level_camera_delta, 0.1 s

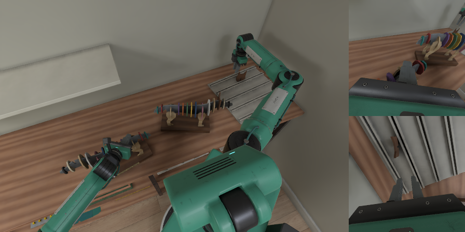R 371 834 909, -1 100 0, 22 0 -98, 22. L -254 781 400, 22 41 88, 97 -1 -23, 0. Base. Camera 994, -3 83 55, 100 4 0

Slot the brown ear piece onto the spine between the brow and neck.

R539512528500508499500 L500504501499500500501 B500500500
